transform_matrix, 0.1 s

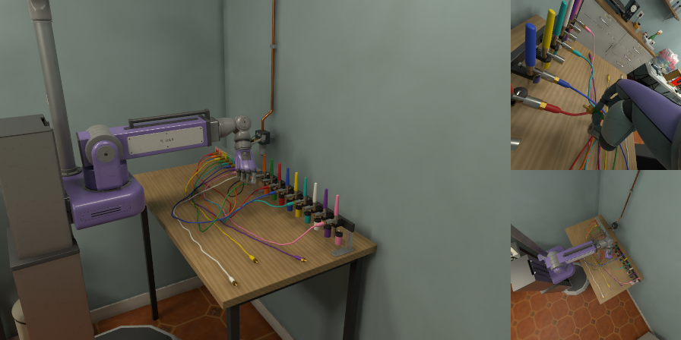R 525 -139 135, 2 10 -99, -32 -94 -10, 0, tips 17 38 104, 19 57 103, 7 32 70, -8 28 65, -16 31 56. Base. Camera -190 -1332 742, 49 79 -36, 85 -53 0
matrix: 0.946 -0.323 0.015 0.525 -0.323 -0.941 0.104 -0.139 -0.019 -0.104 -0.994 0.135; gripper: 0.000; thumb: 0.017 0.038 0.104; index: 0.019 0.057 0.103; middle: 0.007 0.032 0.070; ring: -0.008 0.028 0.065; little: -0.016 0.031 0.056
base: 0.000 0.000 0.000

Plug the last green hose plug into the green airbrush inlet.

matrix: 0.982 -0.183 0.037 0.558 -0.186 -0.975 0.118 -0.093 0.015 -0.123 -0.992 0.115; thumb: 0.021 0.062 0.084; index: 0.025 0.036 0.086; middle: 0.007 0.032 0.071; ring: -0.008 0.029 0.064; little: -0.016 0.031 0.057
